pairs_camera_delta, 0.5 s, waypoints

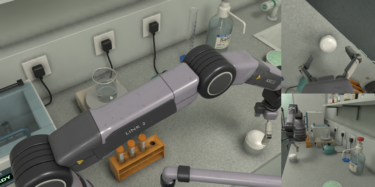R 358 107 889, 2 69 72, -6 72 -69, 92. Camera 823, -2 -69 -72

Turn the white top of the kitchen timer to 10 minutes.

position x=+1 y=+9 z=+9 rotation rx=+0.0 ry=+0.1 rz=-0.2 grip=-13
